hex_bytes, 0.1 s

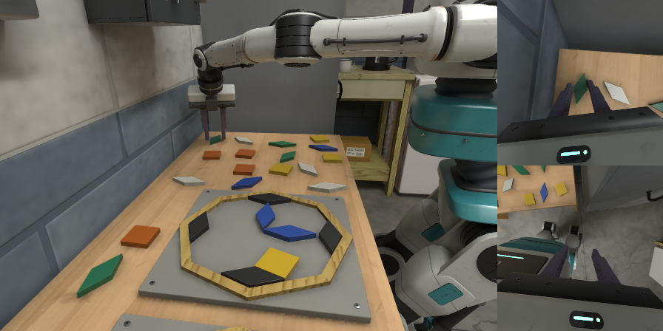R 436 29 950, 0 100 0, 40 0 92, 60. L -111 290 937, -3 92 39, 100 0 7, 40. Base. Camera 310, -1 39 92, 100 2 0

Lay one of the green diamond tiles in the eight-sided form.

80080080080080080087F800800800800800800C4E800800800
